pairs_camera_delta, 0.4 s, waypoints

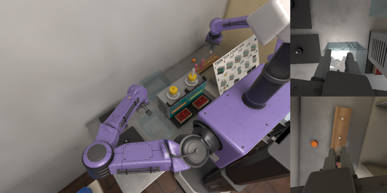R 481 -351 1135, 24 37 90, 82 42 -39, 13. L -26 71 923, 5 41 91, 90 -42 14, 32. Base. Camera 1004, -13 -54 -83

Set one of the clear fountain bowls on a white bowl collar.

R: position x=-103 y=+53 z=-83 rotation rx=-2.3 ry=-7.2 rz=-11.2 grip=-3 | L: position x=+8 y=-2 z=-1 rotation rx=+0.1 ry=+19.7 rz=+29.5 | base forward=+0 left=+0 turn_left=+0.0
